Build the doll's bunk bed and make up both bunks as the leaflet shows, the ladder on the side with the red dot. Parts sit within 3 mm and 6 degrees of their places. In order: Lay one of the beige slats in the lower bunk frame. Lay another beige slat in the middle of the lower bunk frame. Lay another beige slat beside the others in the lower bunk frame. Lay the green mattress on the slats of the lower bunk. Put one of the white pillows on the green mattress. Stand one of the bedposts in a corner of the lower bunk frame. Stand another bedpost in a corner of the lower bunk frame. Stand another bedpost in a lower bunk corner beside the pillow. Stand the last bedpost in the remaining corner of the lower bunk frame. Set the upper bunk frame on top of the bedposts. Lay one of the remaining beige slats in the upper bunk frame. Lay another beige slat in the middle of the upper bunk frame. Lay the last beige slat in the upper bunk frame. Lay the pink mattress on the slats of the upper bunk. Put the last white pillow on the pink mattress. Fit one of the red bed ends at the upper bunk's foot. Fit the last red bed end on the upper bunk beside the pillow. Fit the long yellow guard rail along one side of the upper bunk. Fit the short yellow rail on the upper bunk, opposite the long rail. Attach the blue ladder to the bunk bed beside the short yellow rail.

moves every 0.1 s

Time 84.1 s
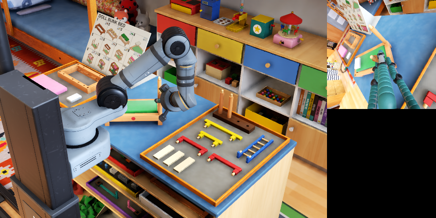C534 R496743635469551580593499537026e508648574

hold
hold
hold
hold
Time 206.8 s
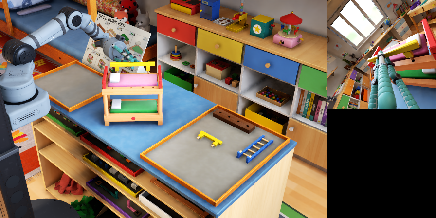C534 R465715667558500418418498442021e394674695

R501505501
R500505500
R500505500
R500506500500499500507
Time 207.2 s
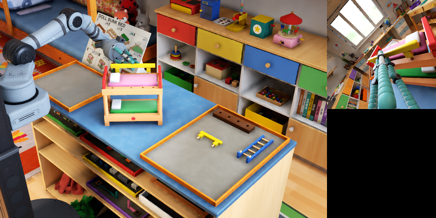C534 R465717667558500419419498442021e394675696

R500506500
R500505500
R500505500
R500505500
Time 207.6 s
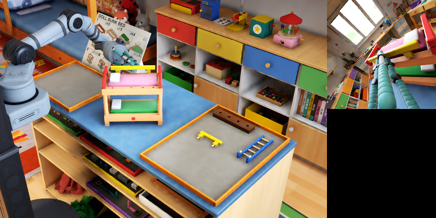C534 R465720667558500419419498442022e394677696

hold
hold
R500500500500500501510
R500500500500500501507
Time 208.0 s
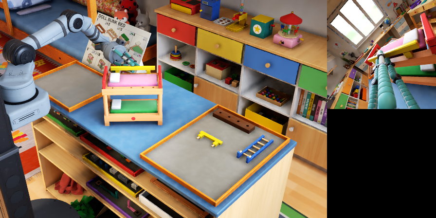C534 R465720667558501419419497442024e394678696

R500500500500500500500
hold
hold
hold
R494500508
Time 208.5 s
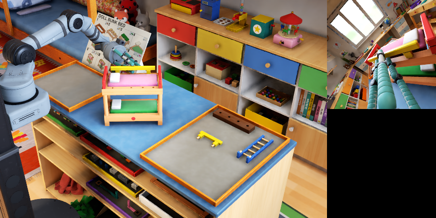C534 R465720667558500419419498442029e394678696

R489498515500500500505
R491485513
R496470506
R499460501
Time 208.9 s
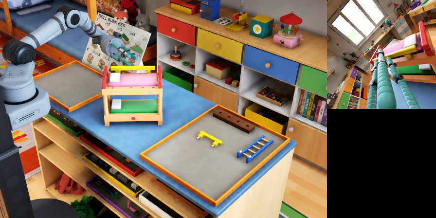C534 R462711672559501419419498441034e391673698

R499458499
R500464500
R500474500
R500487500
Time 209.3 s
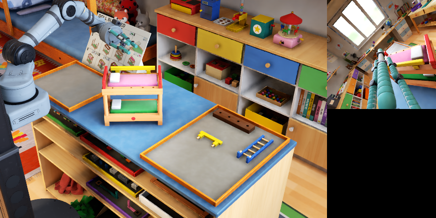C534 R462697672559501419419498441034e388663695

hold
hold
hold
R500499500
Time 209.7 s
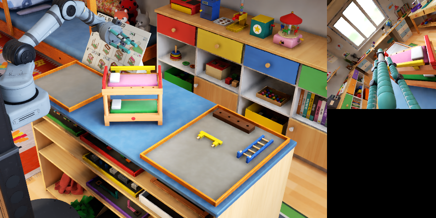C534 R462697672558500419419498442034e388662694

R500495500e499498500
R500488500e499490500
R500481500e500482500
R501475499e499478499
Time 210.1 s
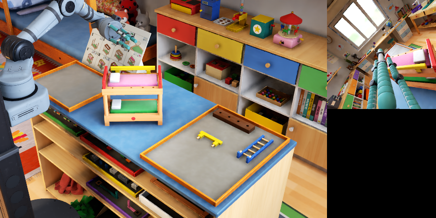C534 R462691672558500419419498442034e388658694

R501475500e499477499
R500477500e500477500
R499479500e500478500
R500480500e500480500
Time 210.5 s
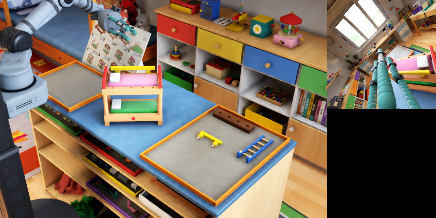C534 R462680672558500419419498442034e388648694

R500481500e500481500
R500484500e501483501
R500491500e501488502
hold
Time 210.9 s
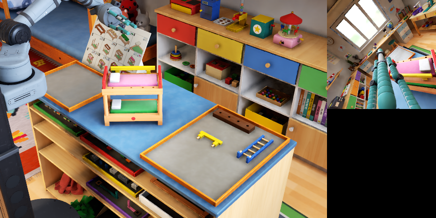C534 R462675672558500419419498442034e388641694

hold
hold
hold
hold
R500499500 B500498500
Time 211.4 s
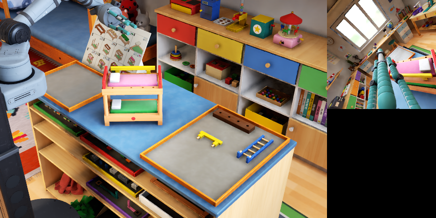C534 R462675672558500419419498442034e388641694

B500492500
B500482500
B500472500
B500464500
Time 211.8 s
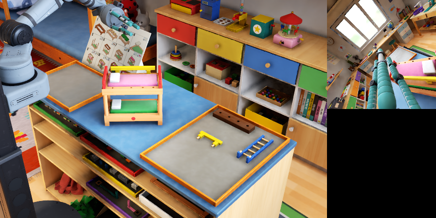C534 R466675667558500419419498442034e393641690

B500457499
B500450499
B500444500
B500439500
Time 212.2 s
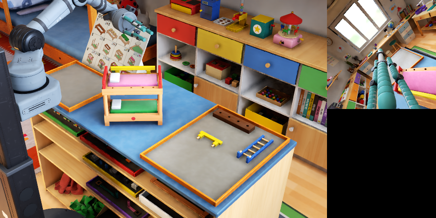C534 R482675652558500419419498442034e409641675

B500436500
B500433499
B500431499
B501431500
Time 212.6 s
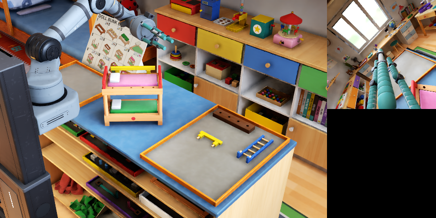C534 R504675632558500419419498442034e430641655

B501432500
B500434499
B500437499
B500441500
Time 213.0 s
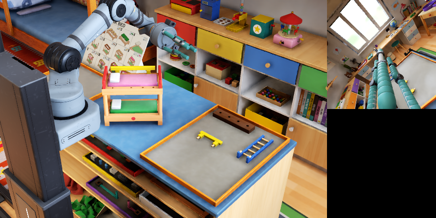C534 R525675611558500418419498442034e452641635

B500447500
B500453500
B500461500
B500468500
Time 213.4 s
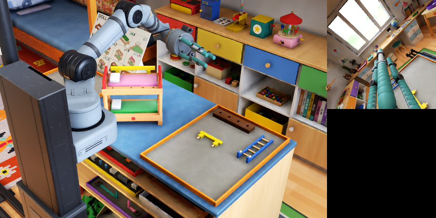C534 R541675597558500419419498442034e467641620

B500477499
B500486499
B500494500
hold
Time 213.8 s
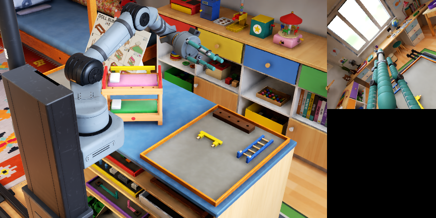C534 R546675592558500418418498442034e472641615

hold
hold
hold
R503513502499493506500
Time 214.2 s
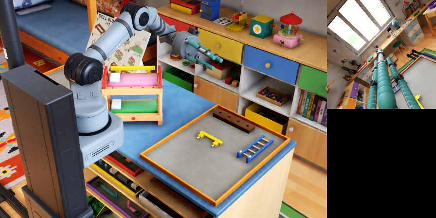C534 R546675592558500419419498442034e472641615

R505527504498486512500
R504535505498483516500
R505540506498481519500
R506542506498480520500
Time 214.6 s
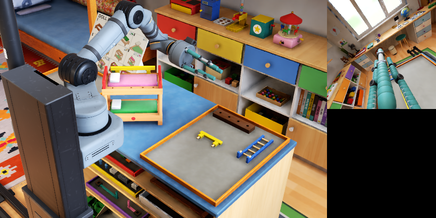C534 R548687594572510432434482427034e467637612

R505542506498480520500
R505542506498479520500
R505542507498480520500
R504540507500481520500
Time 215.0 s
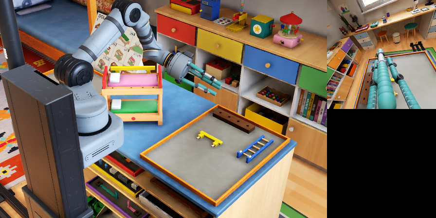C534 R550708597584533458471462412034e466633606

R504538507502481521500
R503535505504482522500
R502533505506483523500
R502530505507484524500
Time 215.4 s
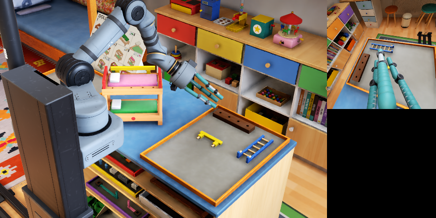C534 R551724599577561483508463408034e471627596

R502528505508485524500
R502527505509486524500
R502526504509487524500
R502526505509486524500
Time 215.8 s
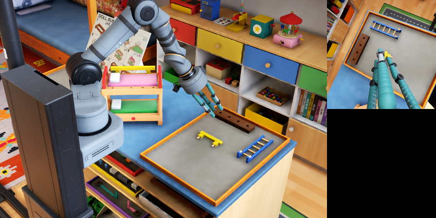C534 R550736601552585504537482409034e483623586

R503525506509486523500
R503525505510486523500
R503524505510486524500
R502524504510486524500e558526478
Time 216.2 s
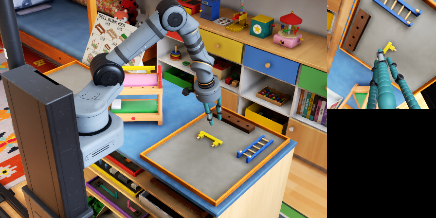C534 R550747604517596523556510418034e508626578

R502524503510486523500
R501523505510486523500
R502523505510487522500
R502521503509489519500
